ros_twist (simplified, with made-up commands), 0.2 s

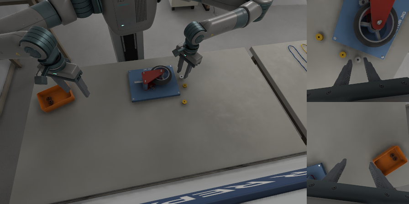R 451 -372 930, 1 0 -100, -59 -81 -1, 80. L 461 156 824, 0 0 -100, -95 -31 0, 40. Base. Camera 896 -216 1508, -42 20 -88, 38 92 2

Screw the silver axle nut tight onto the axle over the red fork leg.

right_twist: {linear: {x: 0.000, y: 0.000, z: 0.000}, angular: {x: 0.00, y: 0.00, z: 0.00}}
right_gripper: {position: 0.080}
left_twist: {linear: {x: 0.000, y: 0.000, z: 0.000}, angular: {x: 0.00, y: 0.00, z: 0.00}}
left_gripper: {position: 0.040}
cmd_vel: {linear: {x: 0.000, y: 0.000}, angular: {z: 0.00}}
